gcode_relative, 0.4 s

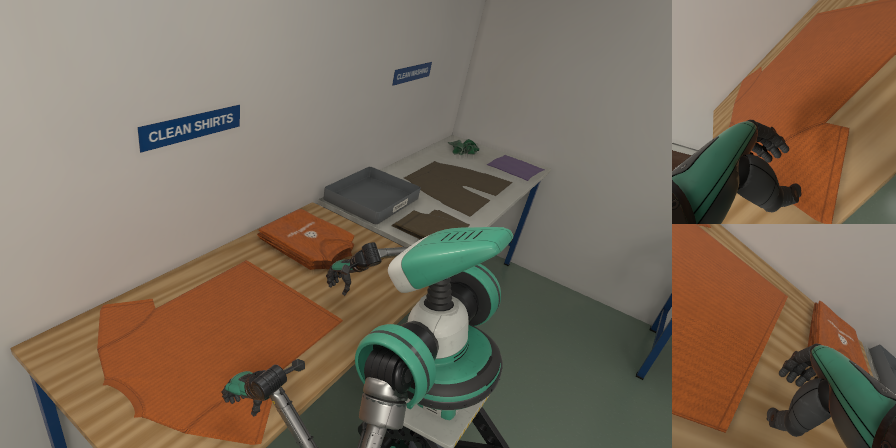R 485 -136 901, 0 0 -100, 100 -8 0, 46, tips 15 16 124, 21 77 126, 4 77 125, -12 78 122, -28 80 109. L 355 406 889, 1 0 -100, -98 17 -1, 46, tips 15 -17 124, 21 -77 126, 4 -78 125, -12 -78 122, -28 -80 109. Base. Camera -260 989 1964, 49 -70 -51, -77 -63 11

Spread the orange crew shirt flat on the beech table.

T1 G91 G1 X-12.2 Y40.1 Z-30.2 A0.1 B-0.3 C2.8 S45.4
T2 G91 G1 X-18.0 Y3.0 Z-22.6 A0.2 B0.2 C-0.6 S45.7
